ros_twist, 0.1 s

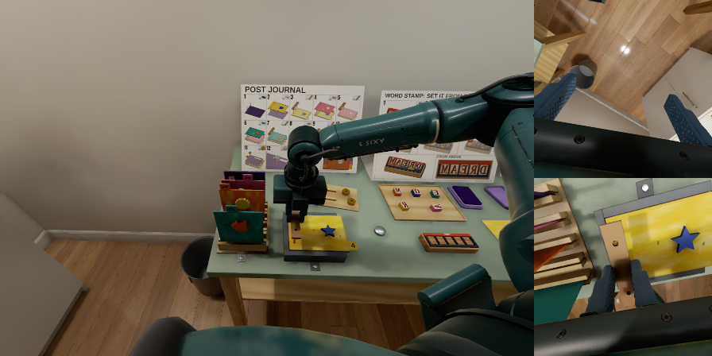R 405 -226 97, 1 -1 -100, -40 -92 0, 21. L 321 329 415, 0 0 -100, 0 100 0, 110. Base. Head -22 42. Camera 107 -31 541, 69 -28 -67, -37 -93 0

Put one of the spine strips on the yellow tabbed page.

right_twist: {linear: {x: 0.000, y: 0.000, z: -0.036}, angular: {x: 0.00, y: 0.00, z: 0.00}}
right_gripper: {position: 0.000}
left_twist: {linear: {x: 0.000, y: 0.000, z: 0.000}, angular: {x: 0.00, y: 0.00, z: 0.00}}
left_gripper: {position: 0.110}
cmd_vel: {linear: {x: 0.000, y: 0.000}, angular: {z: 0.00}}
head: {pan: 0.00, tilt: 0.00}
